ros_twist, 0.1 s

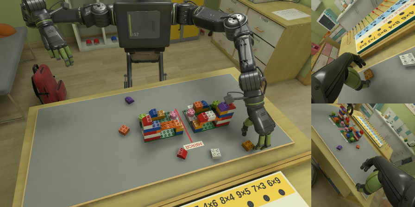R 372 -328 213, -2 0 -100, 82 58 -1, 48, tips 15 15 124, 24 78 126, 6 78 125, -10 40 66, -22 39 60. L 700 380 60, 2 1 -100, -93 -38 -3, 48, tips 15 -15 125, 24 -78 126, 7 -78 125, -10 -40 66, -22 -39 59. Base. Camera 1094 -3 673, -70 5 -71, 6 100 1

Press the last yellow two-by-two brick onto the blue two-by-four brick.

right_twist: {linear: {x: 0.000, y: 0.000, z: 0.000}, angular: {x: 0.00, y: 0.00, z: 0.00}}
right_gripper: {position: 0.048}
right_thumb: {thumb_x: 0.000, thumb_y: 0.000, thumb_z: 0.000}
right_index: {index_x: 0.000, index_y: 0.000, index_z: 0.000}
right_middle: {middle_x: 0.000, middle_y: 0.000, middle_z: 0.000}
right_ring: {ring_x: 0.000, ring_y: 0.000, ring_z: 0.000}
right_little: {little_x: 0.000, little_y: 0.000, little_z: 0.000}
left_twist: {linear: {x: 0.003, y: 0.001, z: -0.003}, angular: {x: 0.00, y: 0.00, z: 0.00}}
left_gripper: {position: 0.048}
left_thumb: {thumb_x: 0.000, thumb_y: 0.000, thumb_z: 0.000}
left_index: {index_x: 0.000, index_y: 0.000, index_z: 0.000}
left_middle: {middle_x: 0.000, middle_y: 0.000, middle_z: 0.000}
left_ring: {ring_x: 0.000, ring_y: 0.000, ring_z: 0.000}
left_little: {little_x: 0.000, little_y: 0.000, little_z: 0.000}
cmd_vel: {linear: {x: 0.000, y: 0.000}, angular: {z: 0.00}}
